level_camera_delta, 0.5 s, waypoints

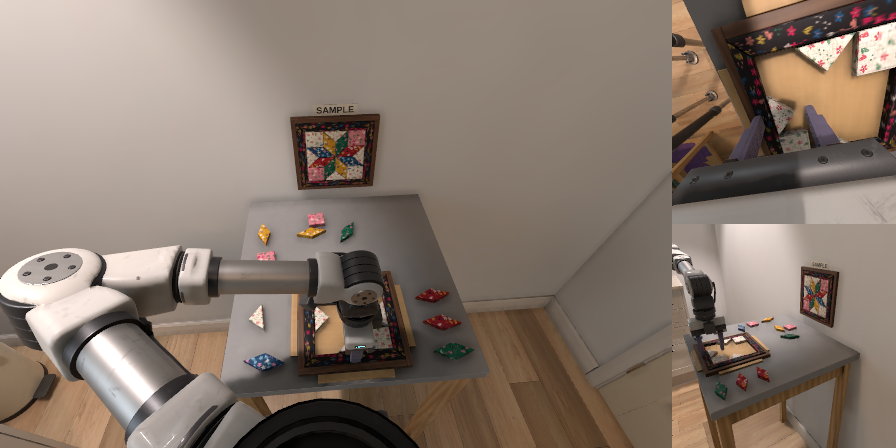R 35 610 268, 0 100 1, -8 -1 100, 57. Base. Head -4 46. Camera 642, 0 72 70, 100 0 0

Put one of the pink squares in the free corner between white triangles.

R485487515500512500500 B500500500
